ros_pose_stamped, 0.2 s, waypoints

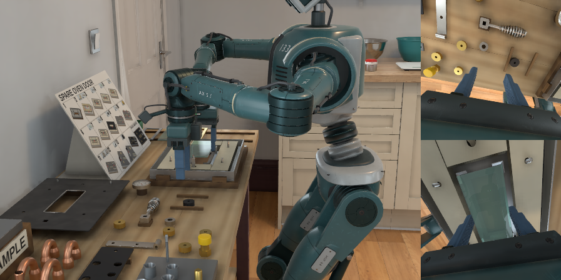R 369 -46 69, 1 0 -100, 100 -8 1, 69. L 373 337 128, 0 0 -100, -8 -100 0, 53. Base. Camera 213 1561 558, 7 -96 -28, -100 -7 -2
right_pose: {position: {x: 0.3688, y: -0.0465, z: 0.0694}, orientation: {x: 0.734, y: 0.679, z: 0.002, w: 0.004}}
right_gripper: {position: 0.0693}
left_pose: {position: {x: 0.3735, y: 0.3366, z: 0.1276}, orientation: {x: 0.999, y: -0.038, z: 0.002, w: 0.002}}
left_gripper: {position: 0.0531}
base: {forward: 0.0000, left: 0.0000, turn_left: 0.000}

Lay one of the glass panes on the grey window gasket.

right_pose: {position: {x: 0.3688, y: -0.0465, z: 0.0654}, orientation: {x: 0.734, y: 0.679, z: 0.003, w: 0.003}}
right_gripper: {position: 0.0595}
left_pose: {position: {x: 0.3737, y: 0.3368, z: 0.1274}, orientation: {x: 0.999, y: -0.038, z: 0.002, w: 0.002}}
base: {forward: -0.0001, left: -0.0001, turn_left: 0.000}
